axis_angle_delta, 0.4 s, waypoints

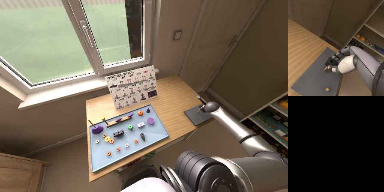R 327 -612 108, 37 -1 -93, -2 -100 0, 19, tips 13 23 104, 20 55 105, 6 54 105, -9 35 48. Base. Head -23 49. Camera 121 -34 720, 61 -26 -75, -40 -92 0

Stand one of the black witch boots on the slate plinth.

position: 0.0 0.0 -5.5; gripper: 0.5; thumb: 0.1 1.4 -0.4; index: -0.1 -0.6 -0.2; middle: 0.0 -0.8 -0.3; ring: 0.0 0.0 0.0
base: 0.0 0.0 0.0
head: -0.1 0.0
